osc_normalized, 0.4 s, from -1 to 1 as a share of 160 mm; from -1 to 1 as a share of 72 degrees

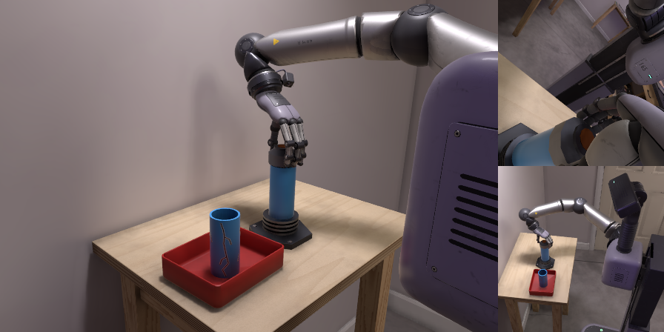R 486 -147 162, 0 1 -100, -99 10 0, 63, tips 13 1 105, 18 77 105, 4 77 106, -11 77 102. Base. Camera -56 356 380, 75 -58 -31, -61 -79 1

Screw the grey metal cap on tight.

[0.013, 0.011, 0.003, 0.003, 0.004, 0.685, -0.57, 0.000, 0.000, 0.000, 0.000, 0.000, 0.000, 0.000, 0.000, 0.000, 0.000, 0.000, 0.000, 0.000, 0.000, 0.000]
